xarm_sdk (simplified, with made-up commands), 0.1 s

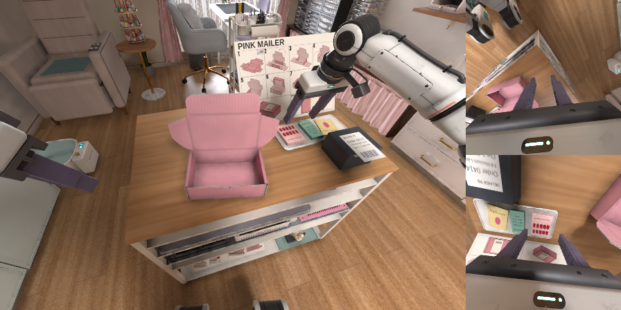R 628 -247 820, 29 8 -95, -26 97 0, 83. L 344 259 911, 30 -8 -95, 26 97 0, 40. Base. Head -3 48. Camera 149 -4 1182, 67 -4 -74, -5 -100 0
right.set_servo_cartesian([628.2, -246.9, 820.4, 179.8, 17.4, -165.1])
right.set_gripper_position(549)
left.set_servo_cartesian([344.2, 258.9, 910.8, -180.0, 18.0, 165.0])
left.set_gripper_position(266)
base.move(0.0, 0.0, 0.0)
head.move(-3.0, 48.0)

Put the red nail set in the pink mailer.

right.set_servo_cartesian([657.1, -244.7, 790.2, 180.1, 18.1, -165.1])
left.set_servo_cartesian([344.2, 258.9, 910.9, -179.9, 18.0, 165.1])
